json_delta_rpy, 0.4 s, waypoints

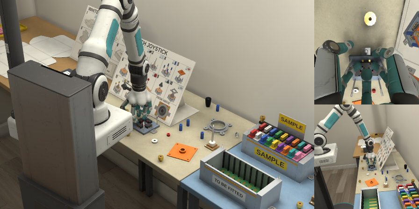R 488 122 829, 0 1 -100, 42 -91 -1, 52, tips 0 -61 147, 33 -10 147, 12 16 147, 12 -17 93, -21 -7 147. Base. Camera -980 -1042 2034, 69 50 -52, 59 -81 0

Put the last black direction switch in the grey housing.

{"arm": {"position": {"x": -0.1, "y": 0.1, "z": -0.8}, "grip": 0.36, "thumb": {"thumb_x": 0.0, "thumb_y": 0.3, "thumb_z": 0.0}, "index": {"index_x": 0.1, "index_y": 0.0, "index_z": 0.0}, "middle": {"middle_x": 5.5, "middle_y": 7.5, "middle_z": -0.5}, "ring": {"ring_x": -0.1, "ring_y": 0.1, "ring_z": 0.0}, "little": {"little_x": -8.0, "little_y": -2.5, "little_z": -0.5}}}
